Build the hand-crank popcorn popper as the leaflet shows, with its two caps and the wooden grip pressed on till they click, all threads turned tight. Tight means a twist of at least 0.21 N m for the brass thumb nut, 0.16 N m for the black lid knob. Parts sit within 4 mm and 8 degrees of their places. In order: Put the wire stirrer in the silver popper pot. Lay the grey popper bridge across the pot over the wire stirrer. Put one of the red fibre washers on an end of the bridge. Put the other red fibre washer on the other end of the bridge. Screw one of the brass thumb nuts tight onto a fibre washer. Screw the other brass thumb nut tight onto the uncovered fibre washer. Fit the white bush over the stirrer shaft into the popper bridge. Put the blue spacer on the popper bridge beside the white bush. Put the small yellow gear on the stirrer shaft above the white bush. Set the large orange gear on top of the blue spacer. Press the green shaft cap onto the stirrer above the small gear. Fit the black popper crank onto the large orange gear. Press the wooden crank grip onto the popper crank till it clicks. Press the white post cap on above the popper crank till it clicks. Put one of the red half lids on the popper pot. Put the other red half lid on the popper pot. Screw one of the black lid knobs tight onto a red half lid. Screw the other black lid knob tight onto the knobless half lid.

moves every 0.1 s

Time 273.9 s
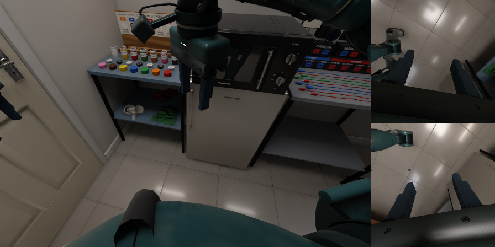C545 R509554320500600500449500586060e581517318 L393575317500600500494500600060e374518244 E487546

B542485425
B540486429
B538487433
B536488437
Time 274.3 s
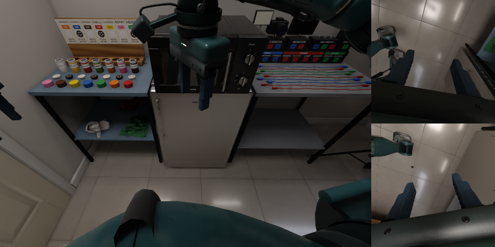C545 R509554320500600500449500586060e579517318 L393575317500600500494500600060e373518239 E487546

B533489441
B530490446
B527492452
B523493459
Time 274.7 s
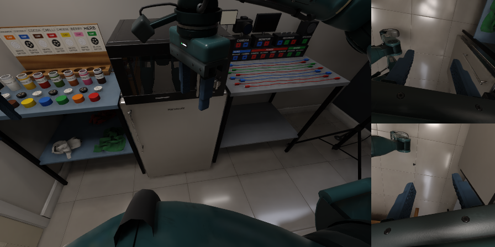C545 R509554320500600500449500586060e581517318 L393574317500600500494500600060e374518244 E487546

B520494465
B516495471
B513496477
B509497484
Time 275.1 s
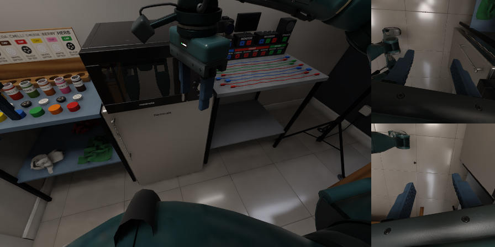C545 R509554320500600500449500586060e580517318 L393574317500600500494500600060e374518243 E487546

B505499492
hold
hold
hold
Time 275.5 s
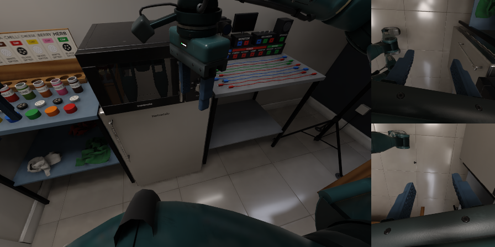C545 R509554320500600500449500586060e581517318 L393575317500600500494500600060e374518244 E487546

hold
hold
hold
R514505507500498500490
R529510514501497500500
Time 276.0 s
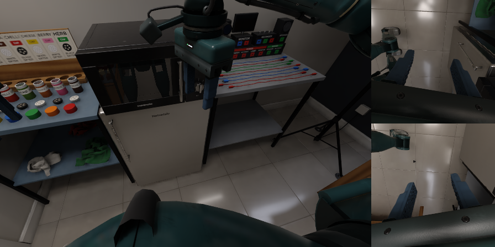C545 R513555323500600501447500585052e584518318 L393575317500600500494500600060e374518244 E487546

R541516517501495500500
R545519518501494500500
R546523517501493500500
R546526514501492499500
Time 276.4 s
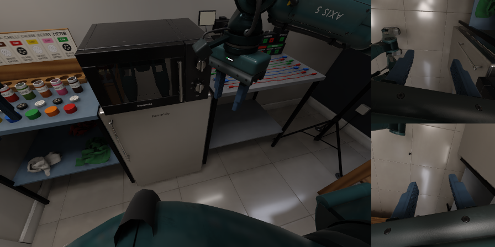C545 R533564330500600502439498579050e601527311 L393574317500600500494500600060e374518244 E487546

R545529510501491499500e538517474
R544531508502491499500
R543533505502491499500
R541536502502490499500
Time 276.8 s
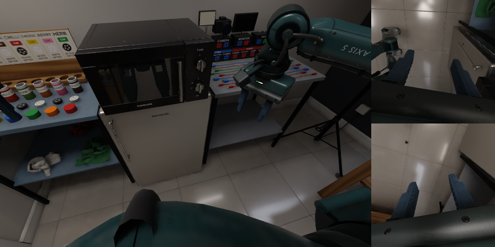C545 R552579332501600505429497570050e616535299 L393574317500600500494500600060e374518244 E487546

R539538499502490499500
R537540496502489499500
R534541494502489499500
R532543492502489499500
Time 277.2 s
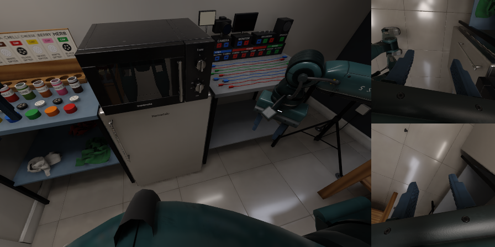C545 R568597330501600508418496557050e627541283 L393574317500600500494500600060e374518244 E487546

R530543490501489499500
R529544488501488499500
R527545487502488499500
R524546485502489499500
